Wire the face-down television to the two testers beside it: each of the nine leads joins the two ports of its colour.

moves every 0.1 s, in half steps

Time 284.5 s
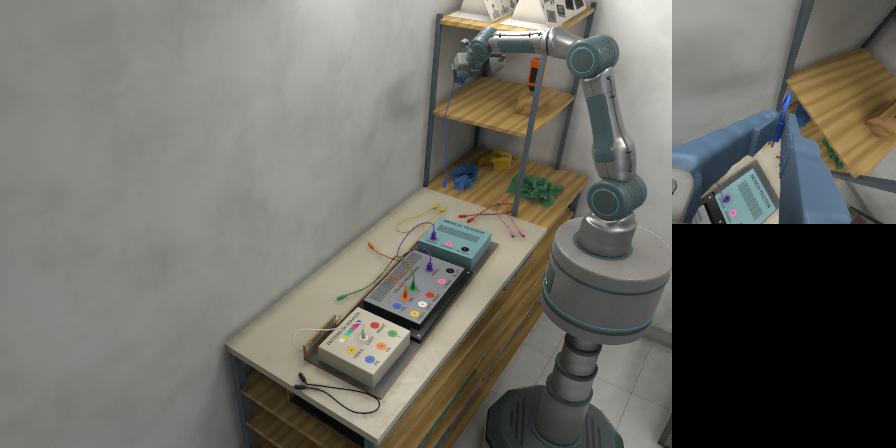C534 R611682758489573567599503513008e675623638

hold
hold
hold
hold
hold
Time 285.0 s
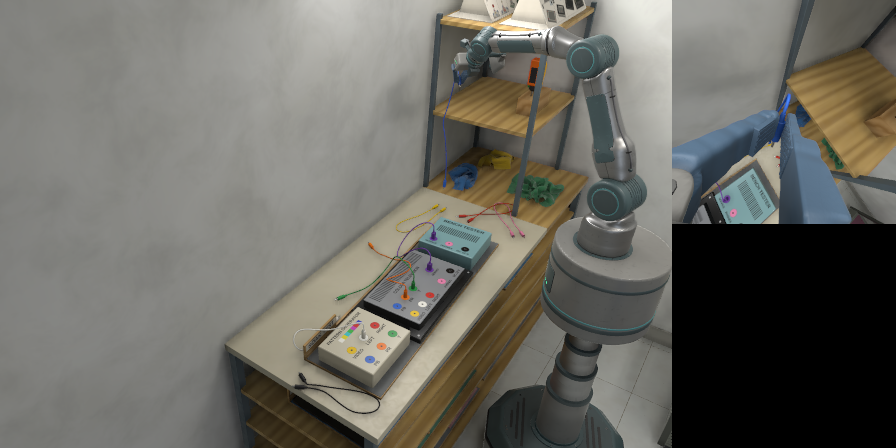C534 R611682758489573567599503513008e675623638

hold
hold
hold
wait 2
E506500
E525500
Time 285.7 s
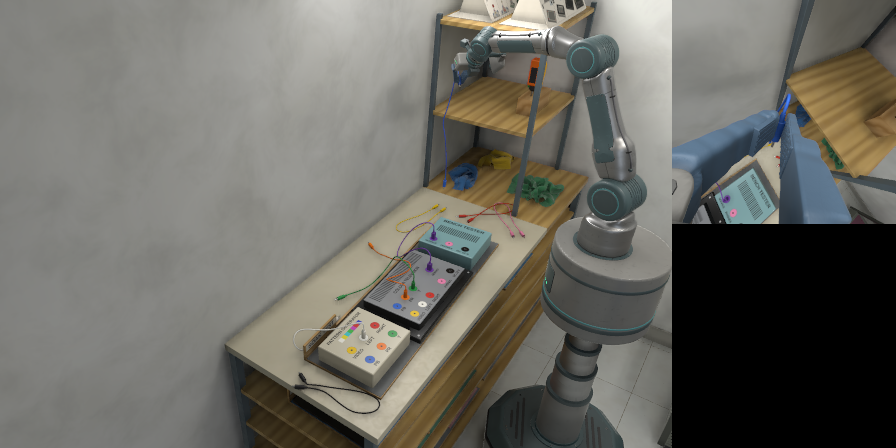C534 R611682758489573567599503513008e675623638

E547500
E559500
E550500
hold
hold
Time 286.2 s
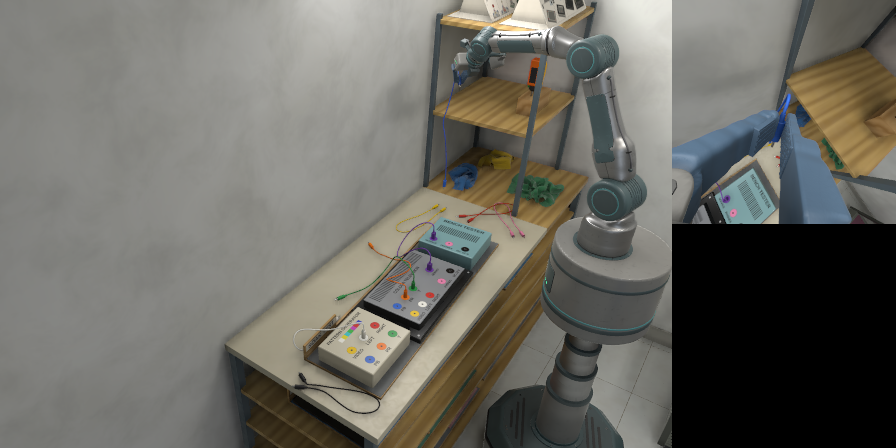C534 R611682758489573567599503513008e675623638

hold
hold
hold
hold
R488482479504498500500
R469464461508492503500
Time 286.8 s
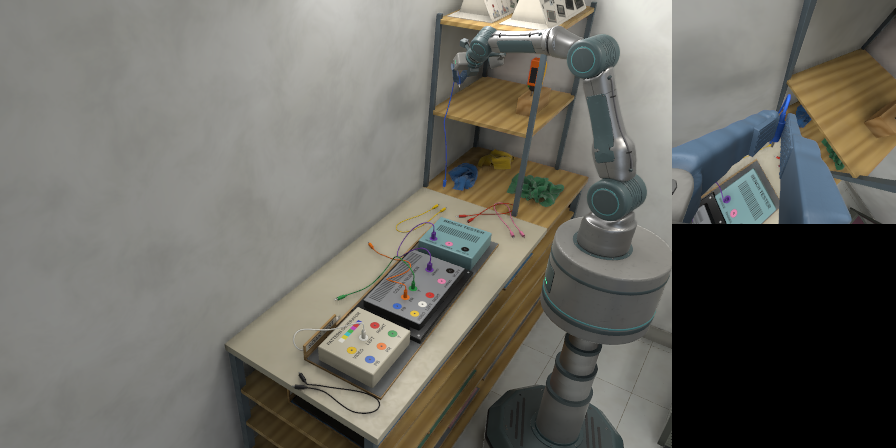C534 R609680756488572568599503515008e675623638

R443442437513484507500
R427428423517478510500
R419420413519474510500
R422422416521472511500
R435436432517476509500
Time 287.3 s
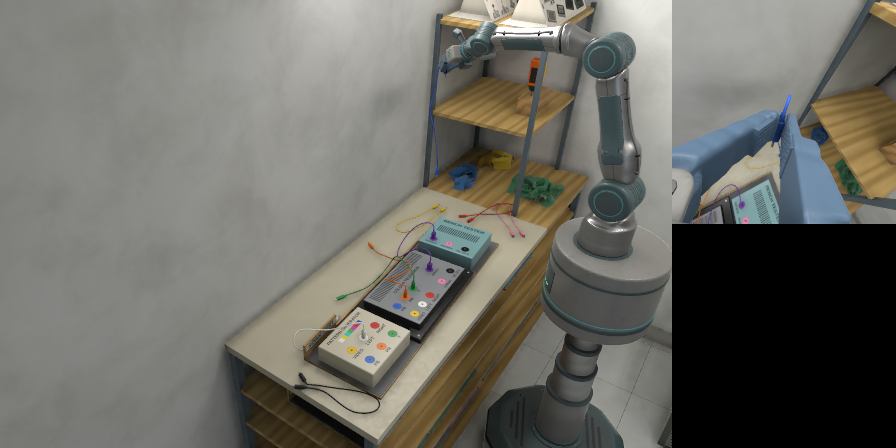C534 R590663737468559574593507535008e680618625

R454452451513482508500
R474474475507490505500
hold
R501496496
hold
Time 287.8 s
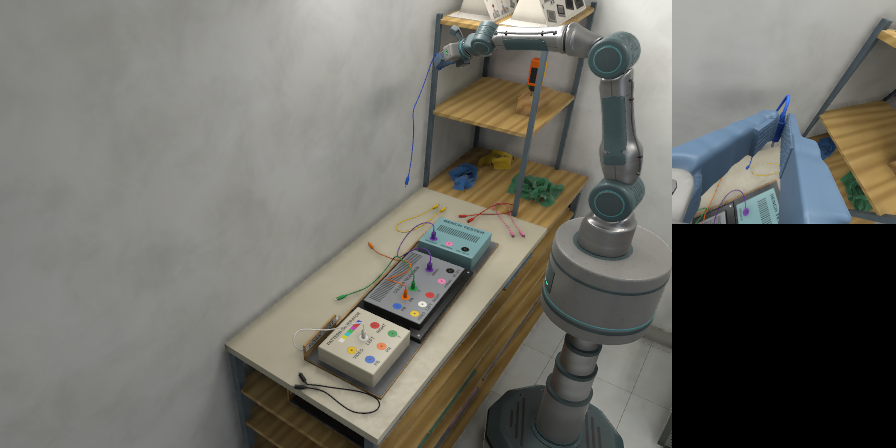C534 R586659733462555575591508541008e681617621

hold
hold
hold
R505496497
hold
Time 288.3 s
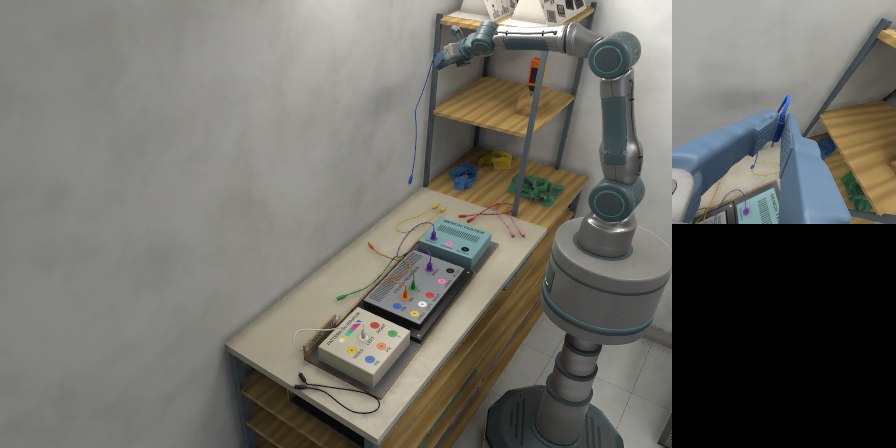C534 R586659733462555574591508541008e682617621

hold
hold
hold
hold
B500501500
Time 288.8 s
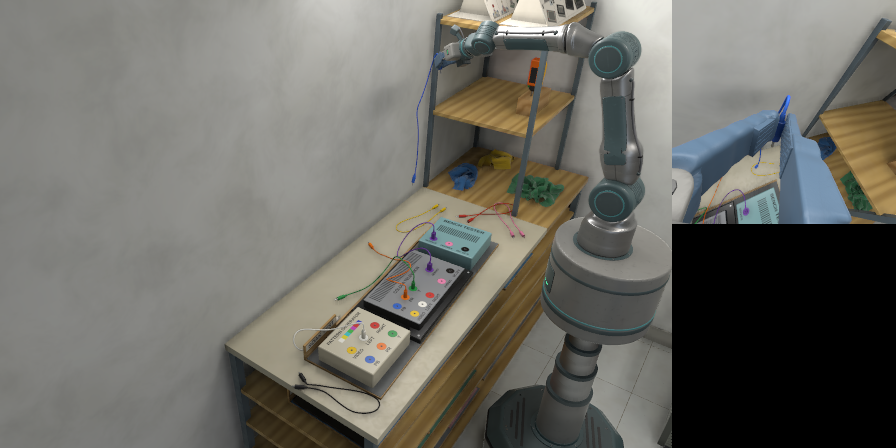C534 R586658733462555574591508541008e682617621

B503510500
B509524500
B514539499
B517548499
B517551500
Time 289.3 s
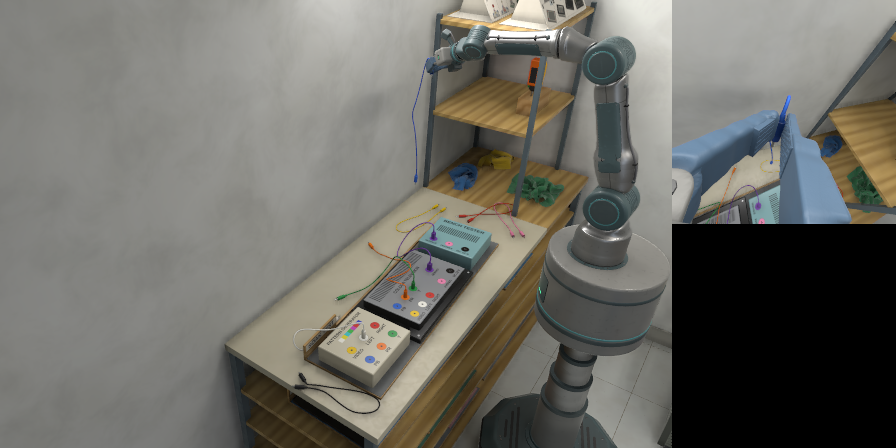C534 R575658719462555575591508541008e673617609

B515545500
R509498504500500500500 B511533500
R509498506 B506517500
hold
hold
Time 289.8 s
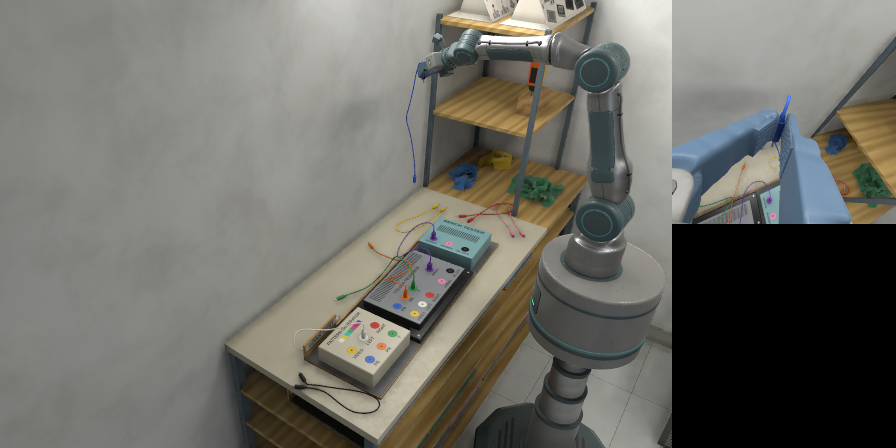C534 R568658709462555575591507541008e664617597

hold
hold
hold
hold
hold
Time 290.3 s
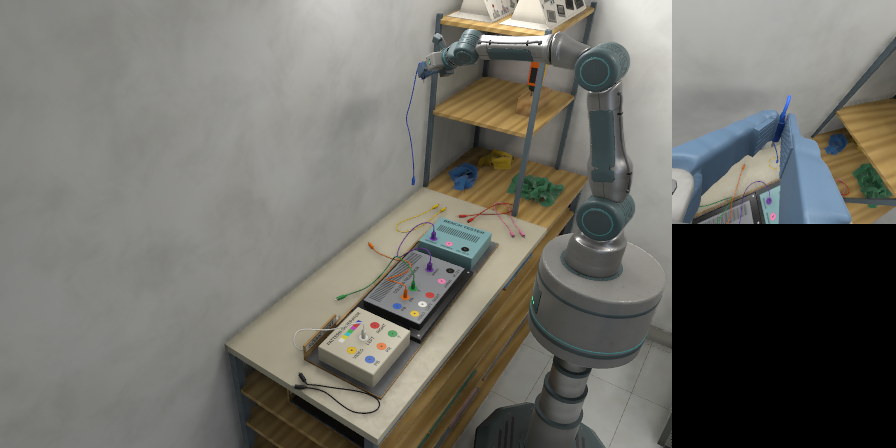C534 R568659710462555574591507541008e664617598

hold
hold
hold
R482496476502498500500
R460496453504496503500
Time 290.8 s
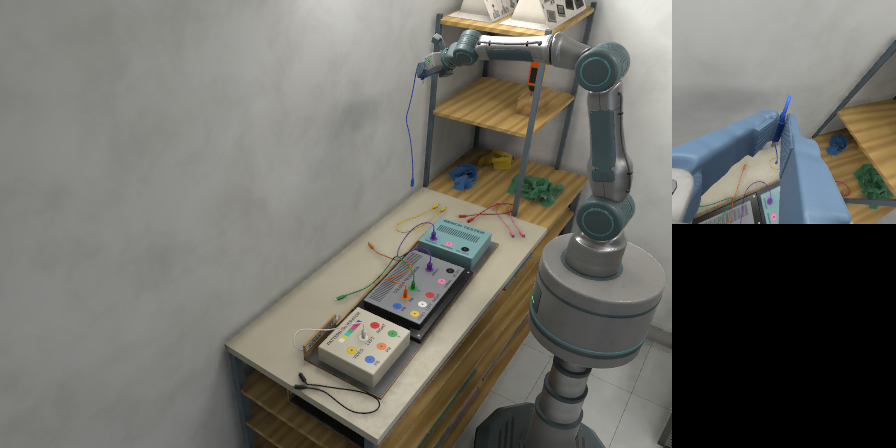C534 R566658708461554574591507542008e664617597

R431496425505492503500
R413496405507490504500
R399496394509488504500
R395496389509488506500
R396496390509488506500
